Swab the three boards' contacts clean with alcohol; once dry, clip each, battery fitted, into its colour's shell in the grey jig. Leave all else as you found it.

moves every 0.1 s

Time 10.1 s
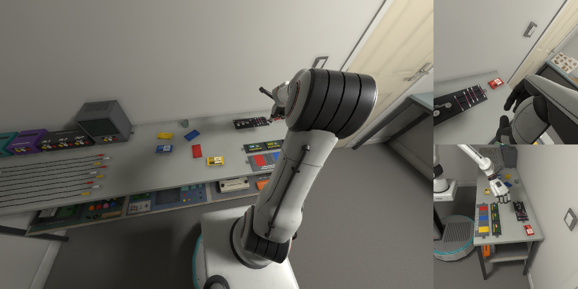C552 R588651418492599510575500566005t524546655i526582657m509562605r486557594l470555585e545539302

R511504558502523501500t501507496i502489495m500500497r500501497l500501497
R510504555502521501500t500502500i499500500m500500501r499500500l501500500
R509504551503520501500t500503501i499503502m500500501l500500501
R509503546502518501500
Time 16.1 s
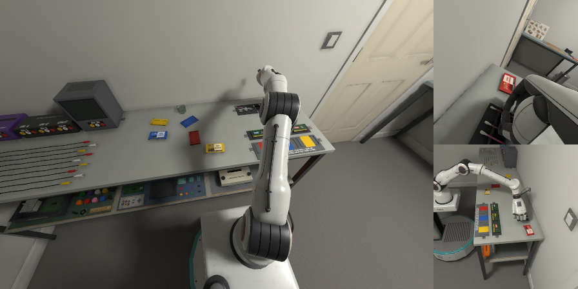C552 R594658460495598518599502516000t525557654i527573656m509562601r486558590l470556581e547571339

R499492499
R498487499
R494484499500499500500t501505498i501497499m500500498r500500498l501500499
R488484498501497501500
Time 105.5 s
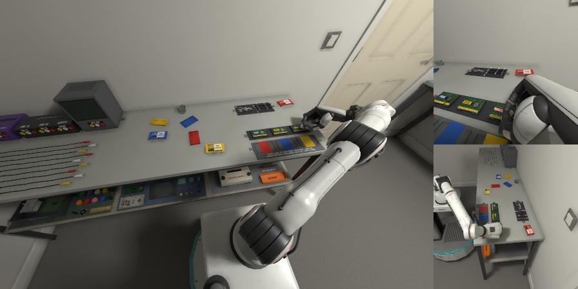C552 R626652401439578488483501598000t524558655i527574656m510564589r486561579l469560572e596580315

R496505498
R492504498
R485501497
R476499495
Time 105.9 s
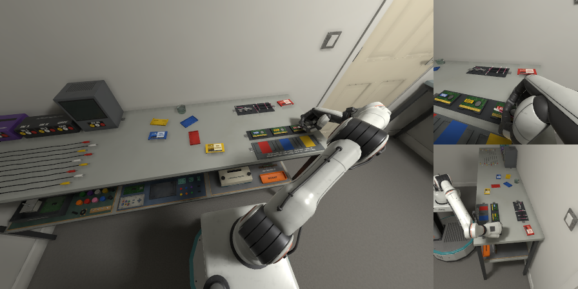C552 R622654401439578488482501598000t524558655i527574656m510564589r486561579l469560572e594577314

R470498494
R467498493
R467499493
R471499494
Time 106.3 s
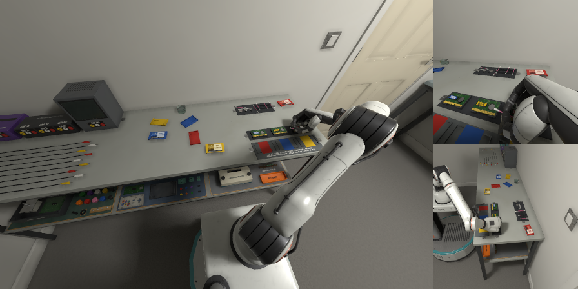C552 R611654399439579488482501598000t524558655i527574656m510564589r486561579l469560572e586565312

R479499496t501506497i501495497
R497499499t501507496i501494496
R517499502t501504498i501496498
R535499505
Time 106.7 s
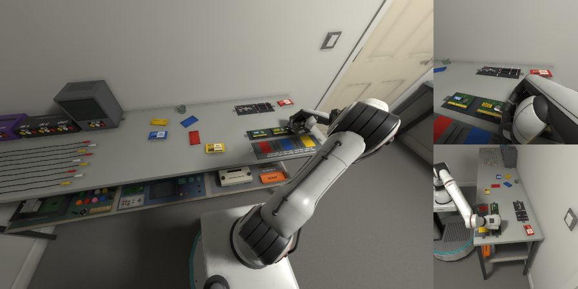C552 R608654398439579488482501598000t524558655i527574656m510564589r486561579l469560572e586564311

R545500507t501505497i501496497
R543500507
R534500505t501506497i501494497
R509499501t501507496i501493496
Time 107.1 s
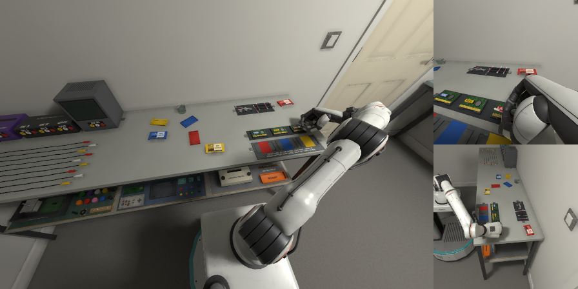C552 R625654401439578488482501598000t524558654i527574656m510564589r486561579l469560572e595580315

R486499497t501507497
R465498494
R455499491t501504498i501496498
R458499492t501505498
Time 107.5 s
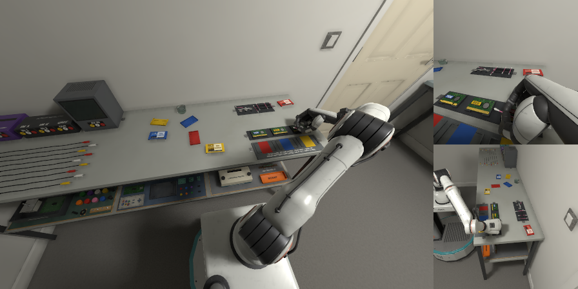C552 R613654399439578488482501598000t524558654i527574656m510564589r486561579l469560572e589568312

R466499494t501506497i501494497
R481499496t501507496i501493496
hold
Rt501506497i501494497
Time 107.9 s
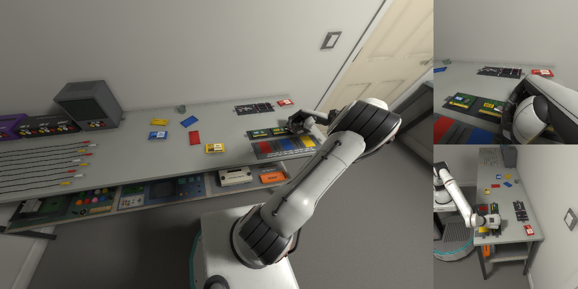C552 R604654397439579488482501598000t524558654i527574656m510564589r486561579l469560572e584562311

Rt501504498i501496498
R499499499
hold
R499497499
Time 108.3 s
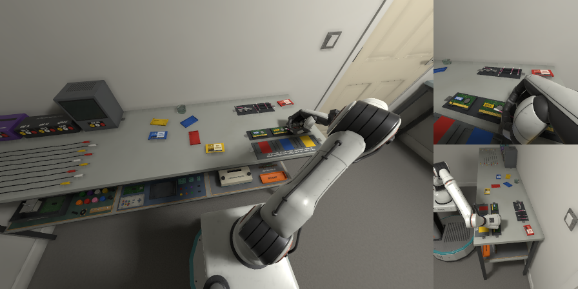C552 R604654397439579488482501598000t524558655i527574656m510564589r486561579l469560572e584562311

R499494499
R499491500
R499490500
R499492499500501500500
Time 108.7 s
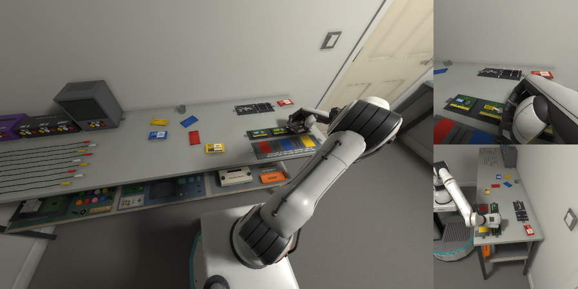C552 R604651397439578488482501598000t524558655i527574656m510564589r486561579l469560572e583561310

R500497499500504501500
R501503499499505502500
R500505499
R499506499
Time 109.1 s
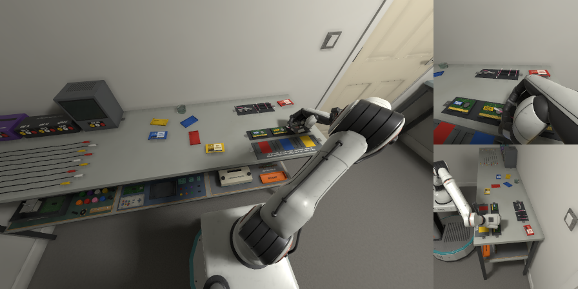C552 R604652397437577490487502599000t524558655i527574656m510564589r486561579l469560572e583560309

R498505499
R501504499
R508502500
R516500502
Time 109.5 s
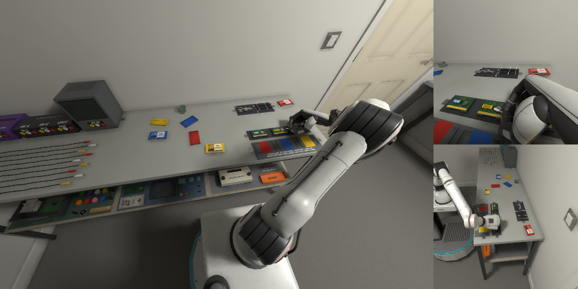C552 R606654398437577490487502599000t524558655i527574656m510564589r486561579l469560572e584562310

R524499504
R529499504
R530500504t501505498i501495497
R527500504t501506497i501494496
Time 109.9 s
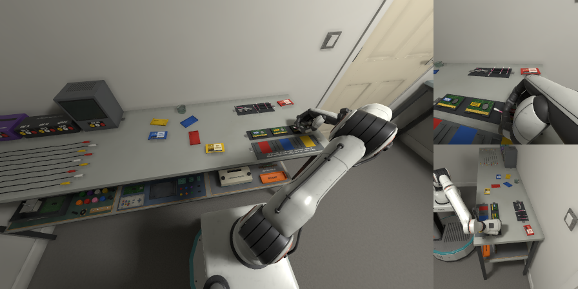C552 R618654400437577490487502599000t525558655i527574656m510564589r486561579l469560572e591571312

R523500503t501508496i501492495
R516499502t501509496
Rt501510495i502490494
Rt501507497i501493496
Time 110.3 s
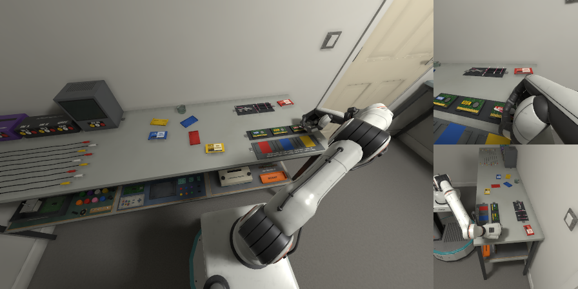C552 R625654401437577490487502599000t524558655i527574656m510564589r486561579l469560572e595578314

Rt501506497i501494496
Rt501504498i501496497
hold
hold
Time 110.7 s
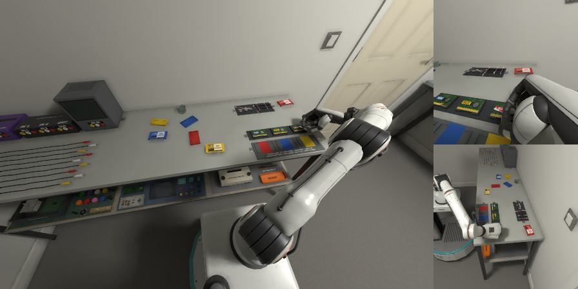C552 R625654401437577490487502599000t524558654i527574656m510564589r486561579l469560572e595577314

R498499499
hold
R498499500
hold
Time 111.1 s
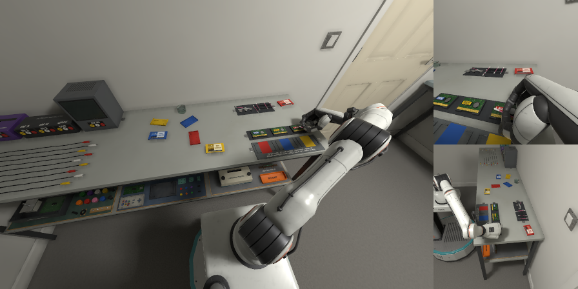C552 R624654401437577490487502599000t524558654i527574656m510564589r486561579l469560572e595577314

hold
hold
R499496499
R499493499
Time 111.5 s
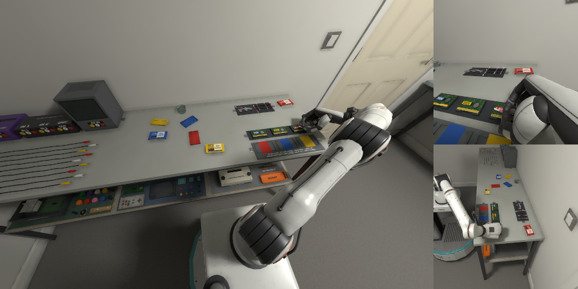C552 R624654401437577490487502599000t524558654i527574656m510564589r486561579l469560572e595577314

R499490499
R499490499
R500494499
R501501499501501500500
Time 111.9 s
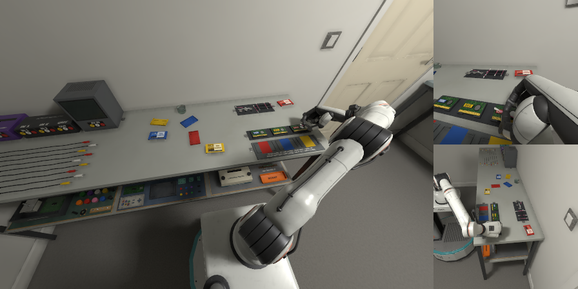C552 R624650401437577491487502599000t524558654i527574656m510564589r486561579l469560572e594576313

R501505499
R499506499
R498505499
R497505499
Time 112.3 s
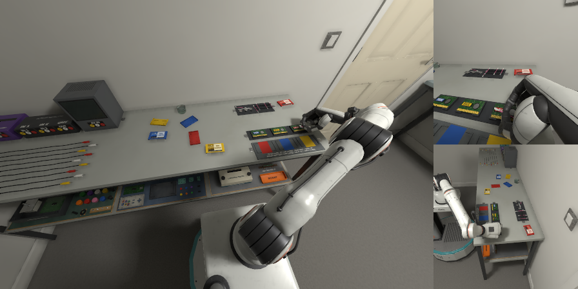C552 R624653401437577492488501599000t524558654i527574656m510564589r486561579l469560572e595576313

R492503498
R484500496
R476498495500500500500
R470499494
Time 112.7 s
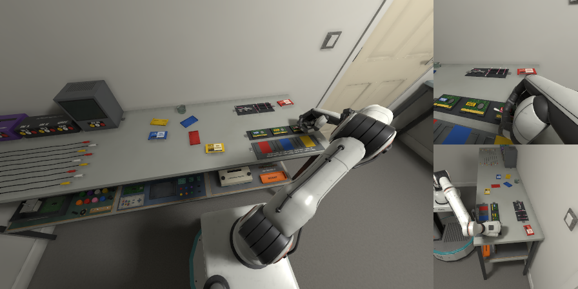C552 R618654400437577492488501599000t524558654i527574656m510564589r486561579l469560572e591571312

R468499494
R470499494
R475499495
R481499496
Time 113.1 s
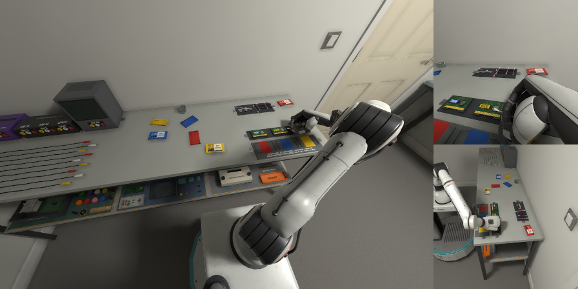C552 R606654398437577492488501599000t524558654i527574656m510564589r486561579l469560572e584562310

R489498497t500504498
hold
hold
hold
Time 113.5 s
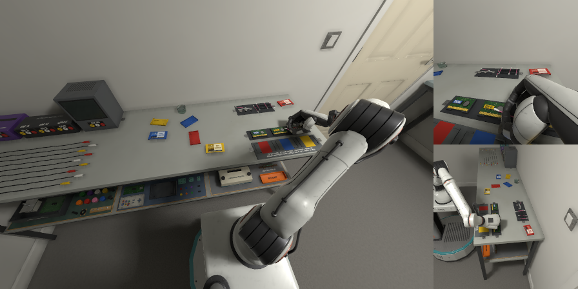C552 R603654397437577492488501599000t524558654i527574656m510564589r486561579l469560572e583560309

R511499502
R525499504500501501500
R538500505
R543500506500501500500t501505498i501494497
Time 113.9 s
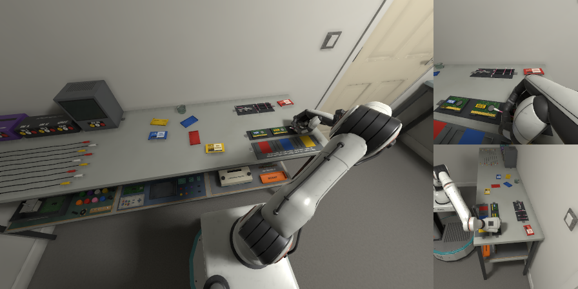C552 R613654399436577492489501599000t524558654i527574656m510564589r486561579l469560572e589567311

R539499506t501506497i501493496
R527499504t501507497i502492496
R503500500t501508496i502491495
R479500496t501510495i502490494
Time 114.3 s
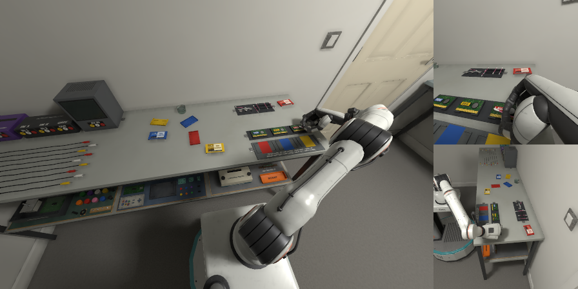C552 R624654401436577492489501599000t525558655i527574656m510564589r486561579l469560572e594576313

R459498493
R450498491t501507497i501493496
R455499491t501504498i501495497
R469499493t501505498
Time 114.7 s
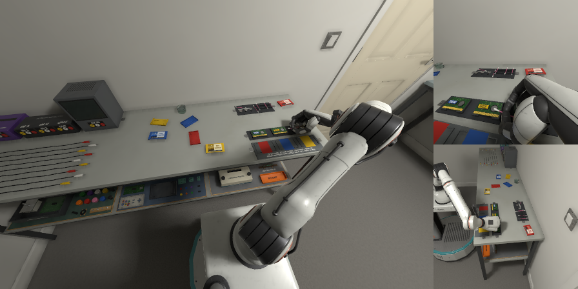C552 R606654398437577493489501599000t524558655i527574656m510564589r486561579l469560572e584561309

R495499498t501506497i501493496
R519499503t501505497i501494497
R539499507t501506497i501493496
R548500508t501504498i501496497
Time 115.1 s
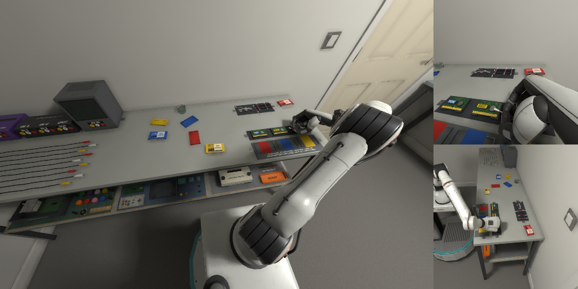C552 R612654399437577492489501599000t524558655i527574656m510564589r486561579l469560572e588565311

R542500506t501505498i501495497
R530500504t501506497i501494496
R504499500t501507497i501493496
R480500496t501508496i502492495
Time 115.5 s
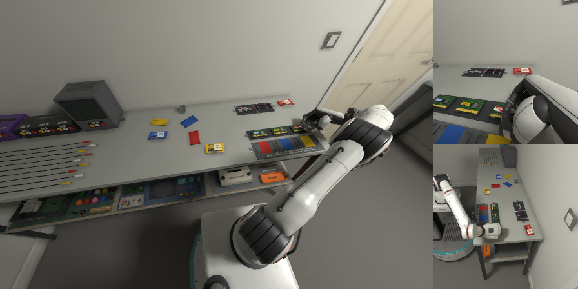C552 R625654401436577492489501599000t524558654i527574656m510564589r486561579l469560572e594576313

R459499493t501509495i502491494
R451499491t501506497i501494496
R455498491t501504498i501496498
R469499494t501505498i501494497
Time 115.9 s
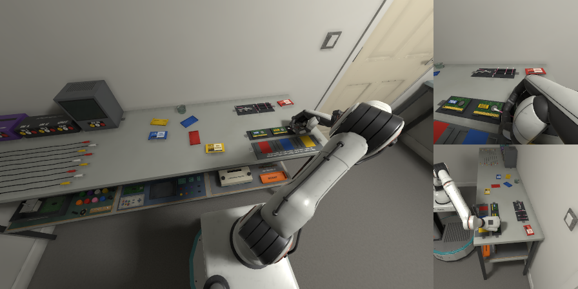C552 R606654398437577493489501599000t524558654i527574656m510564589r486561579l469560572e584561309

R496499499t501506497i501493496
R520499503i501494497
R539499506i501493496
R548500507t501504498i501496497
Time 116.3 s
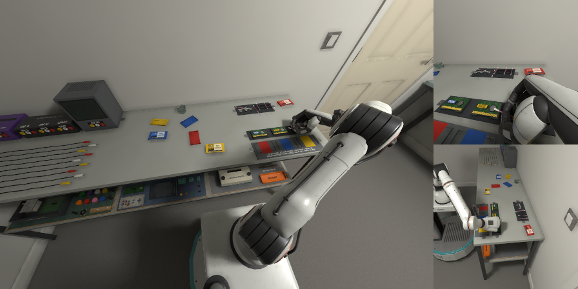C552 R612654399437577492489501599000t524558655i527574656m510564589r486561579l469560572e588565311

R543500506t501505498i501495497
R531499504t501506497i501494496
R514495502t501507497i501493496
R499491502t501508496i502492495
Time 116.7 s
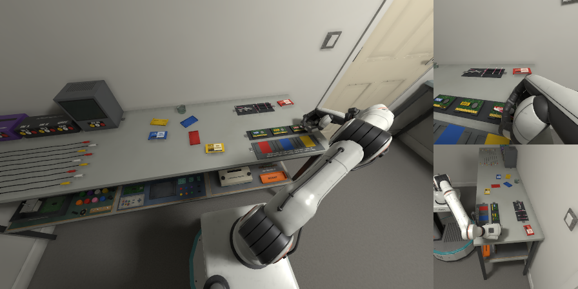C552 R626654401436577492489501599000t524558655i527574656m510564589r486561579l469560572e595578313

R490485514t501507497i502493496
R488483528t501504498i501496497
R487485536t500504498
R488489534t500505498i500494497
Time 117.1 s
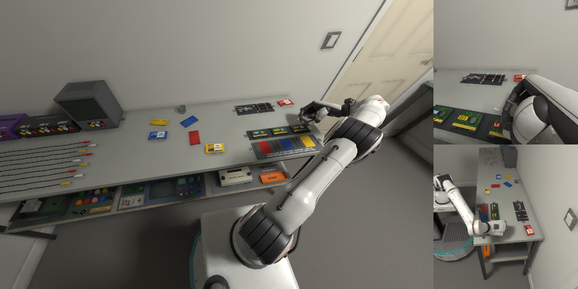C552 R621647411437577492489502599000t524558654i527574656m510564589r486561579l469560572e593580318

R492494520t500504498i500495497
Rt501502499i501496498m500499503r500499502l501499502
Rm500498505r500498504l501498504
Rm500498506r500498505l501498504
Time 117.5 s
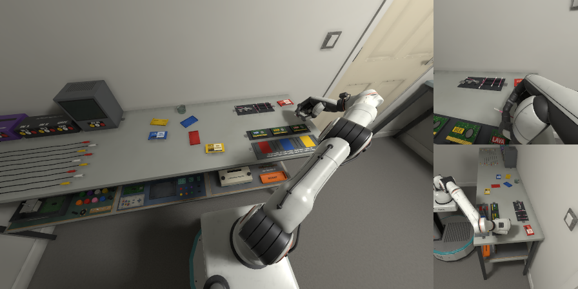C552 R619646417437577492489502599000t524558655i527574656m510563592r486560582l469558574e593582320

Rm500499503r500499502
Ri500497498
hold
R500499499
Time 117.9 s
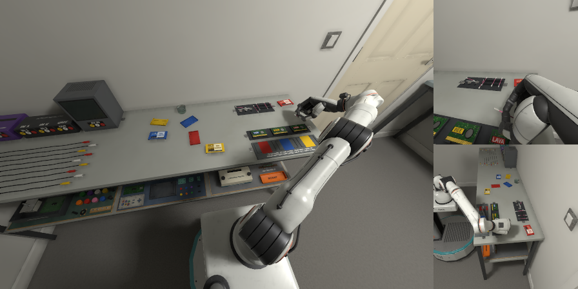C552 R620646417437577492489501599000t524558655i527574656m510562595r486559584l469557576e593582320

hold
hold
hold
R497499501499503499500
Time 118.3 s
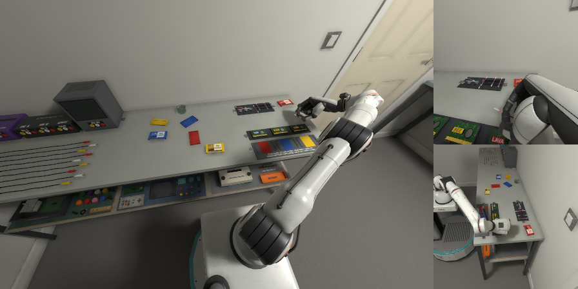C552 R620646417437577492489501599000t524558655i527574656m510562595r486559584l469557576e593582320

R493498504499507498500
R486497509498512496500
R482498514497517494500
R477497518496522492500
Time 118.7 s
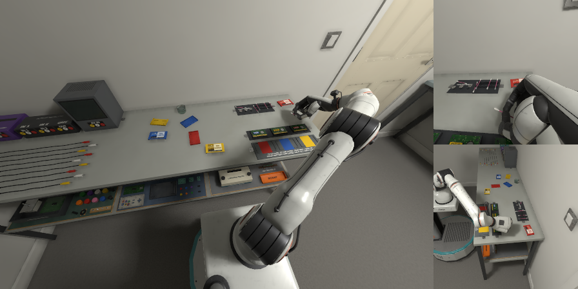C552 R615646421439580500506505600000t524558655i527574656m510562595r486559584l469557576e585569317

R474497519495525491500m499500501r500500501l501500501
R472497520495526490500m499500502
R473498520496526490500r500500502l501500502
R476497518496522491500m500500502
